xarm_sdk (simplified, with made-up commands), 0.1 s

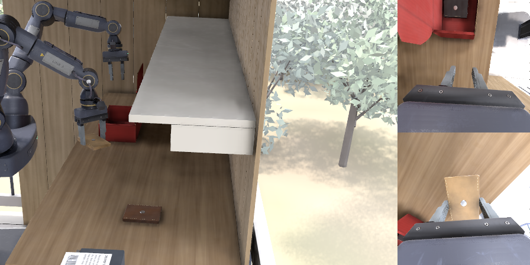R 441 -275 100, 5 -8 -100, -82 -58 1, 73. L 514 270 173, 7 -25 -97, -99 13 -10, 40. Base. Camera 583 -1995 836, 13 92 -38, 99 -12 5
right.set_servo_cartesian([440.9, -274.7, 99.5, 179.7, -5.1, -54.6])
right.set_gripper_position(561)
left.set_servo_cartesian([514.1, 270.2, 172.9, -173.8, -13.7, -99.2])
left.set_gripper_position(306)
base.move(0.0, 0.0, 0.0)

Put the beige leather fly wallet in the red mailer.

right.set_servo_cartesian([454.4, -226.7, 104.9, 179.7, -4.6, -47.6])
right.set_gripper_position(534)
left.set_servo_cartesian([514.2, 270.0, 172.9, -173.8, -13.7, -99.2])
